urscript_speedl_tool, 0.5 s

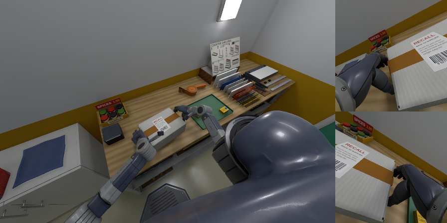R 77 663 490, -26 96 3, -55 -17 81, 84, tips 13 -3 124, 20 95 126, 4 95 125, -13 96 121, -27 96 107. L -148 665 321, 4 97 26, 66 17 -73, 83, tips 12 2 125, 19 -96 125, 4 -96 126, -13 -97 121, -27 -93 108. Base. Head -29 51. Camera 781, 0 77 63, 100 0 0

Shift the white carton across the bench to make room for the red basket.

speedl(in_tool([-0.019, 0.139, 0.011, -0.02, -0.01, 0.10]), a=5) # right
rq_move(54) # right
set_thumb([-0.019, 0.014, 0.002]) # right
set_index([-0.006, -0.006, -0.001]) # right
set_middle([0.000, -0.003, 0.000]) # right
set_ring([0.000, 0.000, 0.000]) # right
set_little([0.000, 0.000, 0.000]) # right
speedl(in_tool([0.033, -0.178, 0.031, -0.02, 0.03, 0.11]), a=5) # left
rq_move(78) # left
set_thumb([-0.013, -0.027, 0.002]) # left
set_index([-0.010, 0.013, 0.001]) # left
set_middle([0.000, 0.006, 0.000]) # left
set_ring([0.000, 0.000, 0.000]) # left
set_little([0.000, 0.000, 0.000]) # left
set_base([0.000, 0.000, 0.000])
set_head([0.00, 0.00])
